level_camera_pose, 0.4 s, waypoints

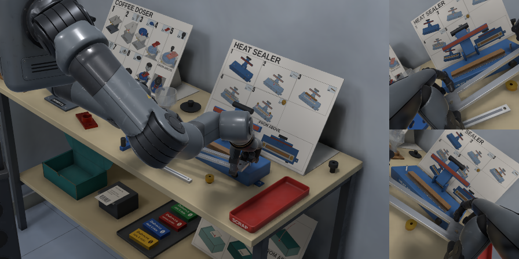R 143 919 1396, -8 100 5, 52 0 85, 24, tips 17 19 107, 26 73 109, 6 45 64, -14 42 56. L -54 917 1514, 11 99 -6, -53 1 -85, 24, tips 18 -19 108, 26 -74 109, 6 -45 63, -13 -42 57. Base. Camera 1001, 1 50 87, 100 -2 0
R536730599492600505552500585024t500500500i500500500m500500500r500500500 L486729629511599494447501415024t500500500i500500500m500500500r500500500 B500500500

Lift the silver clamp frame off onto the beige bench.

R529734588491600503535501594009t501512497i499489496 L475734608511599495464499407008t501488497i499512496r500501501
